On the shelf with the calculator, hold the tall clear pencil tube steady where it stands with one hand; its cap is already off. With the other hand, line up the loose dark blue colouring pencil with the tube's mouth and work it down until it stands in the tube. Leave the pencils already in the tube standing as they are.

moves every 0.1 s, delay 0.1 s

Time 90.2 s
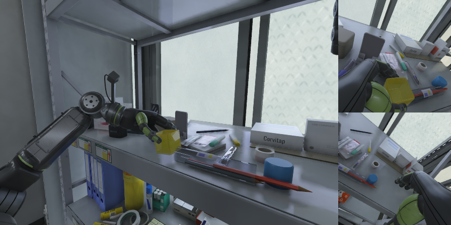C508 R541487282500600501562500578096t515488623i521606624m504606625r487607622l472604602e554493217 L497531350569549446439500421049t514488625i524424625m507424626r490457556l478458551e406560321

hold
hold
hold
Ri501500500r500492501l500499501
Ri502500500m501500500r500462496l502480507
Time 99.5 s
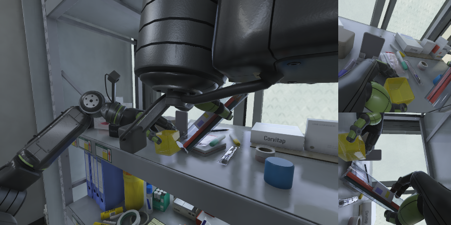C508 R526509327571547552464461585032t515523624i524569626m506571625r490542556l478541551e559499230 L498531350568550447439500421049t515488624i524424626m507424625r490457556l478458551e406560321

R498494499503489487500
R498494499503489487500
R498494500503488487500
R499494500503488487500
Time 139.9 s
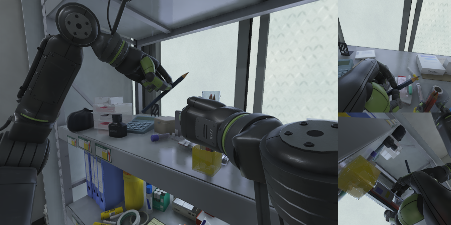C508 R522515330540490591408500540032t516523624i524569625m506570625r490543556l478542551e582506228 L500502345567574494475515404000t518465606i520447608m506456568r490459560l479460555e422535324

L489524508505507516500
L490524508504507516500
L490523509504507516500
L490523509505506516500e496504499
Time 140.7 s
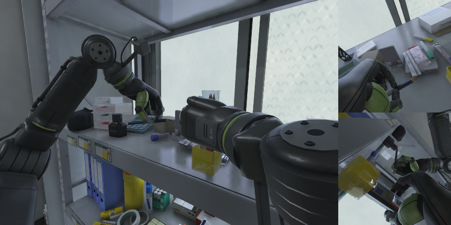C508 R522515330540490591408500540032t515523624i524569625m506570625r490543556l478542551e582506228 L489525355522597496450508414000t518465606i520447608m506456568r490459560l479460555e420539326

L491521507504506514500
L493520505503504511500
L496520502502503507500
L498518500
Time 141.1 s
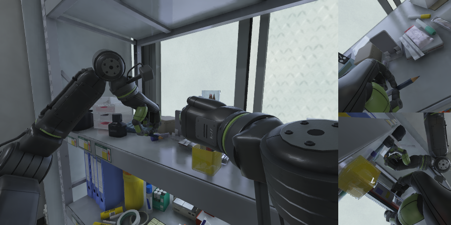C508 R522515330540490591408500540032t515523624i524569625m506570625r490543556l478542551e582506228 L484535359502600500441501419000t518465606i520447608m506456568r490459560l479460555e419542326

L499515499500501501500
L500508498i500502499
hold
hold
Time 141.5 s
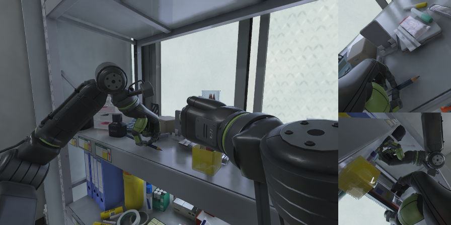C508 R522515330540490591408500540032t515523624i524569625m506570625r490543556l478542551e582506228 L483542359498600501440500420000t518465606i520447608m506456568r490459560l479460555e417546327

hold
L500499498
L500502499
L500503499
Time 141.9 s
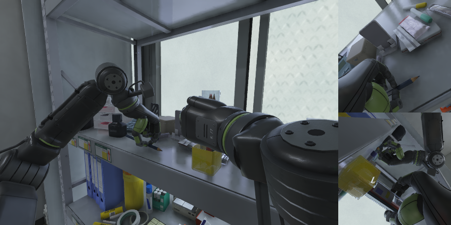C508 R522515330540490591408500540032t515523624i524569625m506570625r490543556l478542551e582506228 L483542359499600501440500420000t518465606i519447608m506456568r490459560l479460555e417546327

L500503498
L500503498
L500504498
L501504498
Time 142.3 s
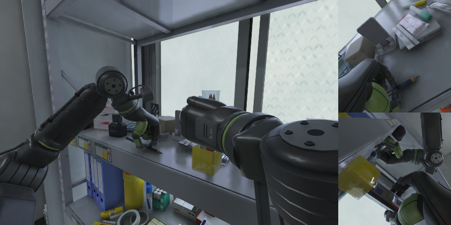C508 R522515330540490591408500540032t515523624i524569625m506570625r490543556l478542551e582506228 L483544359499600501440500420000t518465606i519447608m506456568r490459560l479460555e416547326

L501503498
L500503499
L500498498
hold
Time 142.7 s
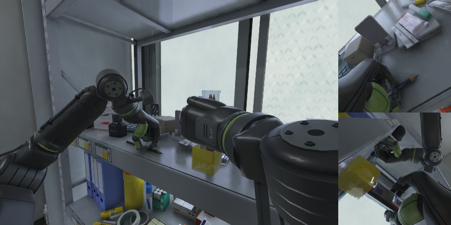C508 R522515330540490591408500540032t515523624i524569625m506570625r490543556l478542551e582506228 L483546360499600501440500420000t518465606i519447607m506456568r490459560l479460555e415548327

hold
hold
hold
hold
Li500502499
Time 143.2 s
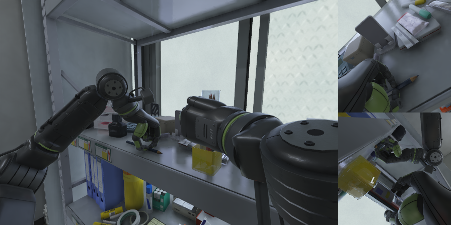C508 R522515330540490591408500540032t515523624i524569625m506570625r490543556l478542551e582506228 L483545359499600501440500420000t518465606i519447608m506456568r490459560l479460555e416548326

L500498499t500499500i500501500
L500497499t500502500i500498500
L501496498t500504501i500496500
L502493496t500508500i499489500m500500501r500500501l500500501
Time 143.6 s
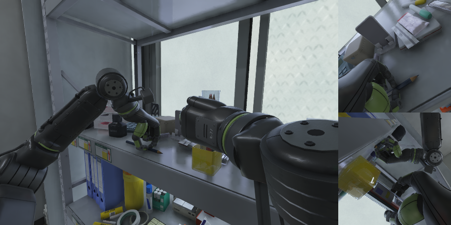C508 R522515330540490591408500540032t515523624i524569625m506570625r490543556l478542551e582506228 L483545360499600501440500420000t518466606i519446608m506456568r490459560l479460555e416548326

L505490494t499506500i498489500m500500503r500501503l500500502
L510492489501501500500m500500504r500502503l500501503
L513497486m500500504r500501503
L512499487500501500500r500500502l500500502
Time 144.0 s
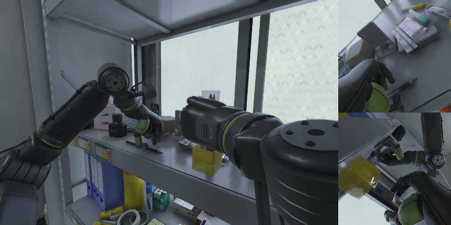C508 R522515330540490591408500540032t515523624i524569625m506570625r490543556l478542551e582506228 L486542357499600501440500420012t518473606i518434608m506456571r490460563l479461557e418546327

L509499490500501500500m500500502r500500502
L505499494
Lr500500501l501500501
hold
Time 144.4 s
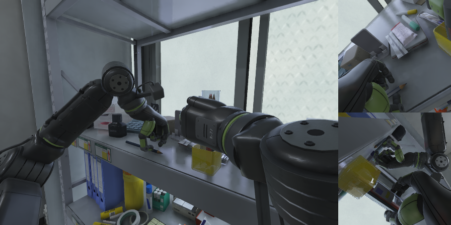C508 R522515330540490591408500540032t515523624i524569625m506570625r490543556l478542551e582506228 L489542354499600502439500421013t517473606i517434608m506456574r490460565l478461559e419545328

hold
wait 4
L500501499
L500504499499499500500
Rm501497500 L500505499
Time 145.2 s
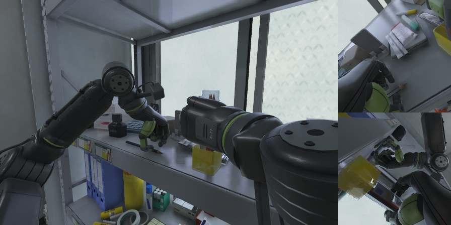C508 R522515330540490591408500540032t515523624i524569625m506570625r490543556l478542551e582506228 L490543354499600502439500421013t517473606i517434608m506456574r490460566l479461560e419545328

L500504499
L500504498
L500504498
L500504498
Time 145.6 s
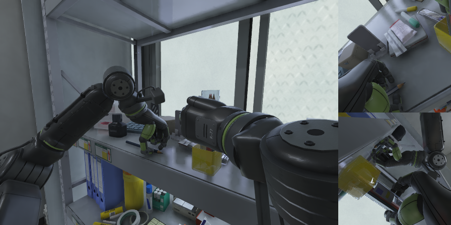C508 R522515330540490591408500540032t515523624i524569625m507571625r490543556l478542551e582506228 L489545354499600500439500421013t517473606i517434608m506456574r490460566l479461560e418546328

L500498498
hold
hold
hold
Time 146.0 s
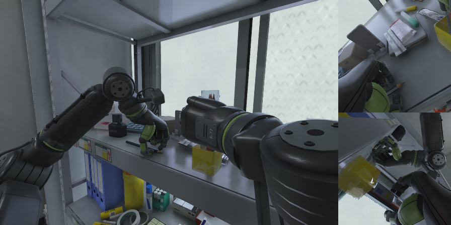C508 R522515330540490591408500540032t515523624i524569625m507571625r490543556l478542551e582506228 L489545354499600500439500421013t517473606i517433608m506456574r490460566l479461560e418546328

Rt502511498
hold
Lt500495500i500505500
hold
Li500505500
Lt500498500i501505500
Li501505500
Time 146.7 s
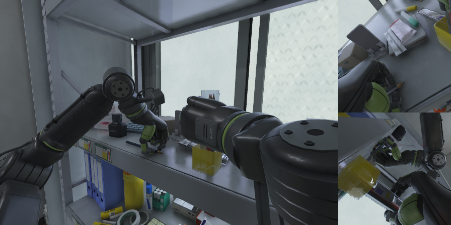C508 R522515330540490591408500540032t515523624i524569625m507571625r490543556l478542551e582506228 L489545354499600500439500421006t517468606i518438608m506456574r490460566l479461560e418546328

Lt500498500i500505500
Lt500497500i500505500
Lt500496500i500505500
Li501505500
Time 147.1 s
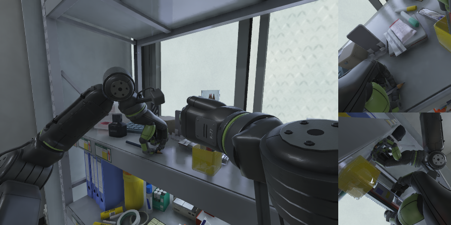C508 R522515330540490591408500540032t515523624i524569625m507571625r490543556l478542551e582506228 L489545354499600500439500421001t517466607i519444608m506456574r490460566l479461560e418546328

Lt500500499i500501499
L500500498t501498497i501503497m500500498r500499498l500500498
Lt501498498m500500497r500500497
Rt503511498m499496499 Lt501496499i501504499m500500497r500500497l500500497
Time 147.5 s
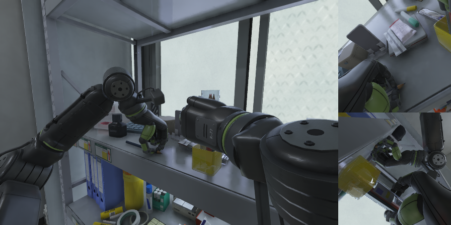C508 R522515330540490591408500540032t515523624i524569625m507571625r490543556l478542551e582506228 L489546354499600500439500421000t518465606i519446607m506456573r490459565l479461558e418546328

Lt500497499m500500497r500500497
L500500498m500500497r500500497l500500498
Li500503498m500500497r500500497l500499498
hold
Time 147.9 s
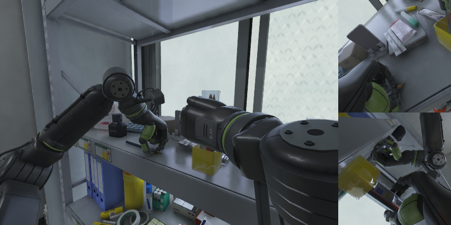C508 R522515330540490591408500540032t516523624i524569625m506570625r490543556l478542551e582506228 L489546354499600501439500421000t518465606i519447608m506456569r490460561l479461556e418546328

Lm500500497r500499498l500499498
hold
hold
L500492498r499499499
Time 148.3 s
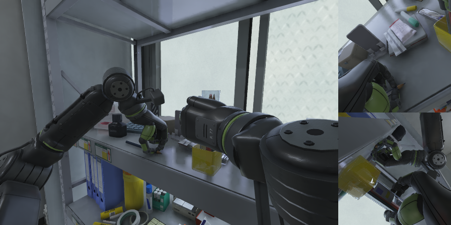C508 R522515330540490591408500540032t516523624i524569625m506570625r490543556l478542551e582506228 L489546354499600501439500421000t518465606i519446607m507456566r490459559l478459553e418546328

L500485498
L501482497500499498500
L502481496500498497500
L503479495500497494500
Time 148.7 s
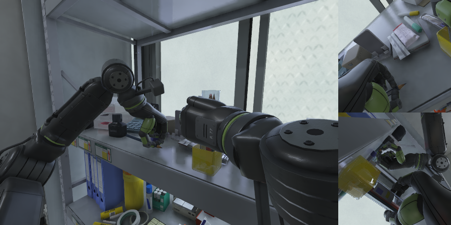C508 R522515330540490591408500540032t516523624i524569625m506570625r490543556l478542551e582506228 L490540354501600500440500420000t518465606i519446608m507456566r490458558l478459553e420544328

L504477493500495490500
L505474491499493487500
L506472490498492485500
L507471490498491484500
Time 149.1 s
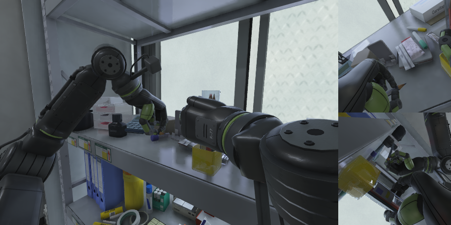C508 R522515330540490591408500540032t516523624i524569625m506570625r490543556l478542551e582506228 L492530351517599500448508415000t518465606i519446608m507456566r490458558l478459553e421541327

L507471490498491484500
L507472489498492485500e499492495
L507472489499492485500
L507471489499492484500
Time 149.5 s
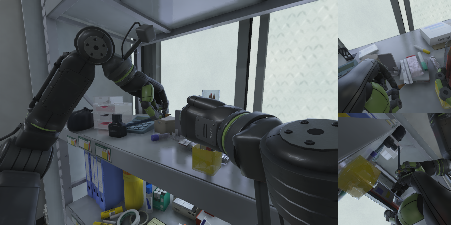C508 R522514330540490591408500540032t516523624i524569625m506570625r490543556l478542551e582506228 L496517348540592500463517409000t518465606i519446608m507456566r490458558l478459553e421538326

L507471490498492484500
Rt501511498i499494499 L507472490498492484500
L507472489498492484500
L507472488498492485500
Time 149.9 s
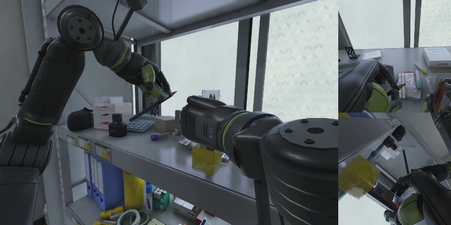C508 R522514330540490591408500540032t516523624i524569625m506570625r490543556l478542551e582506228 L500504344561579504479521405000t518465606i519446608m507456566r490458558l478459553e422535325

L507472489498492485500
L508472489498492484500
L508472489498492484500e502490495
L508473489498492484500
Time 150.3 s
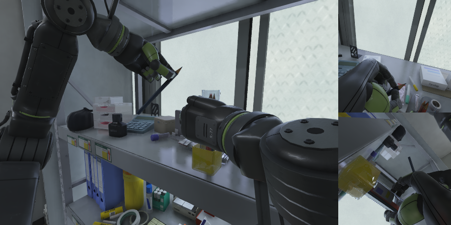C508 R522514330540490591408500540032t516523624i524569625m506570625r490543556l478542551e582506228 L503492340577563511496521402000t518465606i519446608m507456566r490458558l478459553e425531324

L509473489498493484500
L509473489498493484500
L510474489498492484500
L511475489498493484500
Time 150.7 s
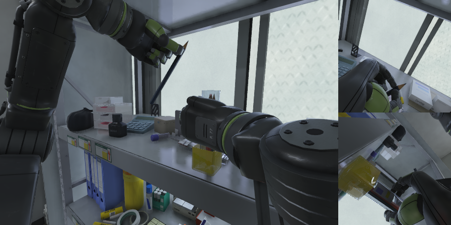C508 R522515330540490591408500540032t516523624i524569625m506570625r490543556l478542551e582506228 L508479336588543518512516402000t518465606i519446608m507456566r490458558l478459553e427526322

L513476489498493484500
L515477489498493483500
L517479490498494483500e511487495
L518482491499495485500
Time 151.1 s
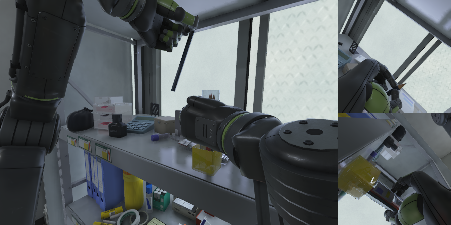C508 R522515330540490591408500540032t516523624i524569625m506570625r490543556l478542551e582506228 L514468333594520527526508404000t518465606i519446608m507456566r490458558l478459553e433520320

L518486492499495486500
L515490494499496489500
L510493495499498493500
L505496496500499496500
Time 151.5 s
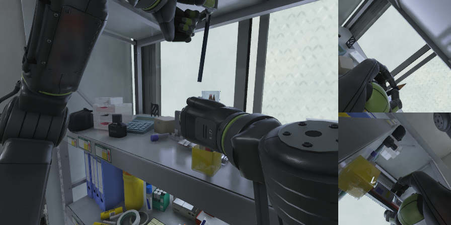C508 R522515330540490591408500540032t516523624i524569625m506570625r490543556l478542551e582506228 L521463331594503533533501406000t518465606i519446608m507456566r490458558l478459553e438516319

hold
L500499498500500500500
hold
hold
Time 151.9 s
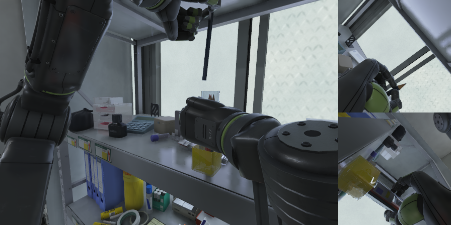C508 R522515330540490591408500540032t516523624i524569625m506570625r490543556l478542551e582506228 L521462331594501534534500406000t518465606i519446608m507456566r490458558l478459553e439515318

L501500498500502500500
L501501499500505499500
L500501499500506498500
L500501499500507498500
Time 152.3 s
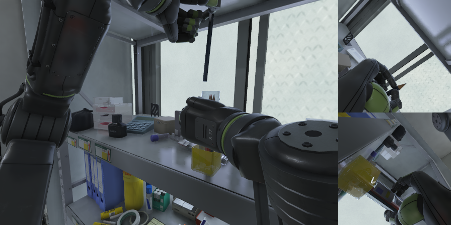C508 R522515330540490591408500540032t516523624i524569625m506570625r490543556l478542551e582506228 L522463331596500529529500404000t518465606i519446608m507456566r490458558l478459553e438516320

L501501499499507498500
L501501499499507498500
L502500498500507498500
L502501499500507498500
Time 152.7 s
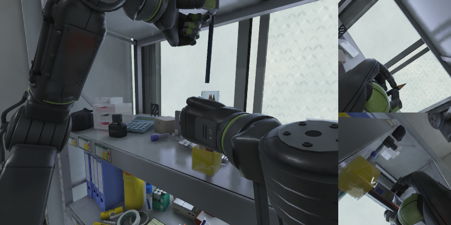C508 R522515330540490591408500540032t516523624i524569625m506570625r490543556l478542551e582506228 L522463331598497519519498402000t518465606i519446608m507456566r490458558l478459553e437520322

L501501499500506498500
L501502499500506499500
Rt500511498m500495498 L501503498500504499500
L501505498500502499500
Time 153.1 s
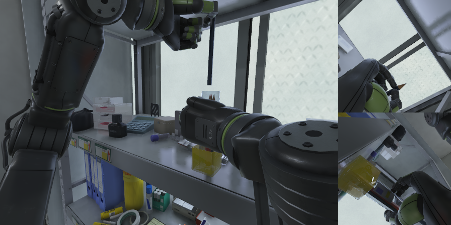C508 R522515330540490591408500540032t516523624i524569625m506570625r490543556l478542551e582506228 L523465331599495510509497400000t518465606i519446608m507456566r490458558l478459553e435524325

hold
L500500497
hold
hold
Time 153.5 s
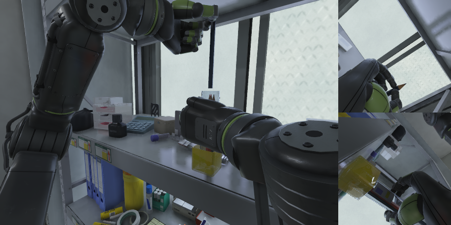C508 R522515330540490591408500540032t515523624i524569625m506570625r490543556l478542551e582506228 L523466331599494509508497400000t518465606i519446608m507456566r490458558l478459553e434526325

hold
hold
L500499498
hold
L500499498
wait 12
L500503497
L500508497e493505500
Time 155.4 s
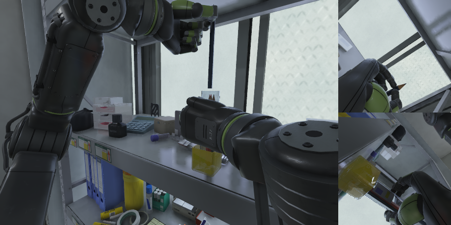C508 R522515330540490591408500540032t515523624i524569625m506570625r490543556l478542551e582506228 L523466331599495509508497400000t518465606i519446608m507456566r490458558l478459553e434526325

L499510498
L499509497
L500512497
L501516498
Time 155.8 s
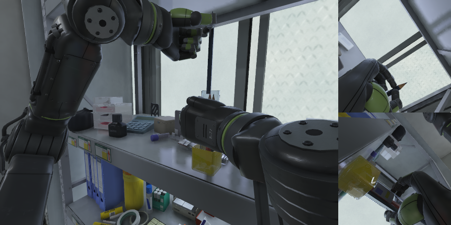C508 R522515330540490591408500540032t515523624i524569625m506570625r490543556l478542551e582506228 L522470331599494509508497400000t518465606i519446608m507456566r490458558l478459553e432528326

L500517499500502500500
L499516499500505500500
L499515499500507500500
L499513499501507500500
